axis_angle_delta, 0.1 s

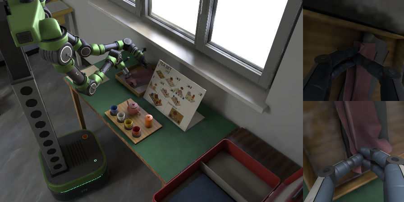R 568 103 51, 39 -24 -89, -6 -97 23, 0, tips 0 8 139, 12 18 146, -12 19 146. L 744 134 53, 41 -31 -86, 23 -87 43, 0, tips 0 8 141, 12 -1 144, -12 -1 144. Base. Camera -21 -1434 1338, 33 64 -69, 89 -46 0

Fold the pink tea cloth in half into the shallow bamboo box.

right position: -0.2 0.6 -0.6; rotation: -0.62 0.76 0.19 1.1; thumb: 0.0 1.3 -0.8; index: 0.0 -1.7 -0.7; middle: 0.0 -1.6 -0.7
left position: -0.1 0.6 -0.6; rotation: -0.43 0.83 -0.35 1.0; thumb: 0.0 -1.6 -0.8; index: 0.0 1.5 -0.8; middle: 0.0 1.3 -0.7
base: 0.0 0.0 0.0
